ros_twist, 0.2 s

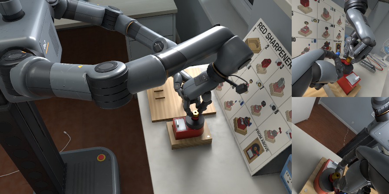R 565 -266 996, 0 2 -100, -100 5 0, 5, tips 17 31 124, 25 60 125, 6 45 63, -14 43 56. L 530 -202 969, -38 -80 -47, -90 43 0, 0, tips 35 -77 94, 30 -110 121, 6 -40 65, -13 -37 60. Base. Camera 389 -866 1690, 3 70 -71, 99 -12 -7

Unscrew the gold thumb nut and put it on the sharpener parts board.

right_twist: {linear: {x: -0.003, y: 0.001, z: 0.000}, angular: {x: -0.01, y: 0.00, z: 0.22}}
right_gripper: {position: 0.000}
right_thumb: {thumb_x: 0.000, thumb_y: 0.000, thumb_z: 0.000}
right_index: {index_x: 0.000, index_y: 0.000, index_z: 0.000}
right_middle: {middle_x: 0.000, middle_y: 0.000, middle_z: 0.000}
right_ring: {ring_x: 0.000, ring_y: 0.000, ring_z: 0.000}
left_twist: {linear: {x: 0.000, y: 0.000, z: 0.000}, angular: {x: 0.00, y: 0.00, z: 0.00}}
left_gripper: {position: 0.000}
left_thumb: {thumb_x: 0.000, thumb_y: 0.000, thumb_z: 0.000}
left_index: {index_x: 0.000, index_y: 0.000, index_z: 0.000}
left_middle: {middle_x: 0.000, middle_y: 0.000, middle_z: 0.000}
left_ring: {ring_x: 0.000, ring_y: 0.000, ring_z: 0.000}
cmd_vel: {linear: {x: 0.000, y: 0.000}, angular: {z: 0.00}}
